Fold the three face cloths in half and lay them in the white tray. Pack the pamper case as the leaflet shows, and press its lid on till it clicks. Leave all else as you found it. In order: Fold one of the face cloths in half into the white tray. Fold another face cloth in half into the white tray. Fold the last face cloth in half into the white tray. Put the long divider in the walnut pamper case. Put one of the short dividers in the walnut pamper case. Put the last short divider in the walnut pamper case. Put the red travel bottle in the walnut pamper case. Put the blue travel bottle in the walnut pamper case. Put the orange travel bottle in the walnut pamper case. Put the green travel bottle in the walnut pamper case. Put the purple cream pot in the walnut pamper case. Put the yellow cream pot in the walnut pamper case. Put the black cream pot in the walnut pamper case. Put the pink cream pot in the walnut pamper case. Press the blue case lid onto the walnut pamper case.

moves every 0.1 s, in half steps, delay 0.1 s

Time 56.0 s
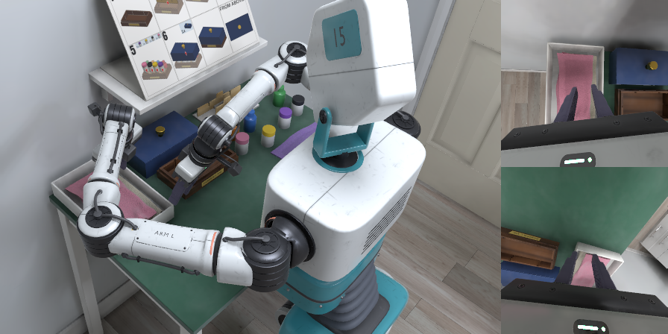C545 R475767491469595509453493412037e542694544 L431768507483595527550485585034e445710414

R553504513500474489500 L545502475493474490500
R552504514500474489503 L546504479495474491500
R552504517502474490500 L546504482495474491500
R553504519502474490500 L546504485493474490500
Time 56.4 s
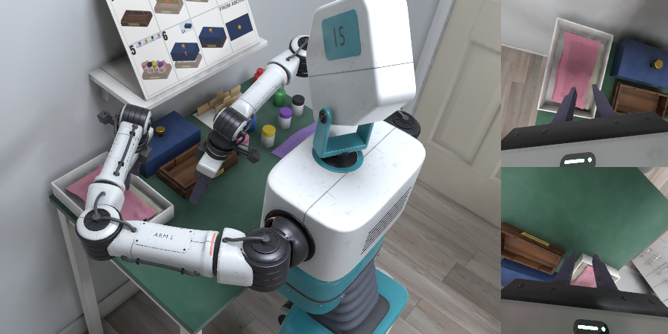C545 R486768493474596505470496405040e547694549 L440768502485597521533485593039e445710414

R553502522503474489500 L547504489493474490500
R550502524503474489503 L547504492495474491504
R549504526500476489500 L547504494495474491500
R549504526500476489500 L547504497495474491505
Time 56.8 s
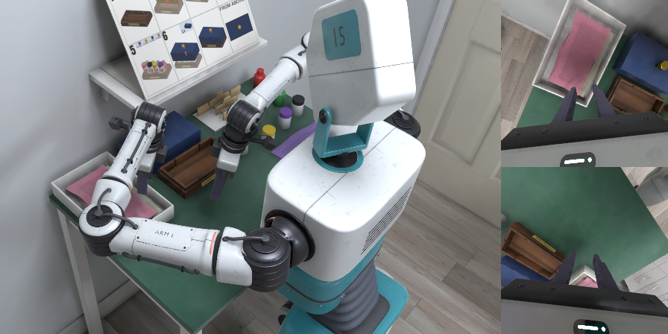C545 R497769498481598502489500401043e555694555 L450769500488598514512487598039e445711417

R547504527502474490500 L547504497495474491500
R544504530502474490503 L547504497495474491500
R543504531502474490500 L544504497495474491500
R539504532502474490500 L545504499496474493500e506496521
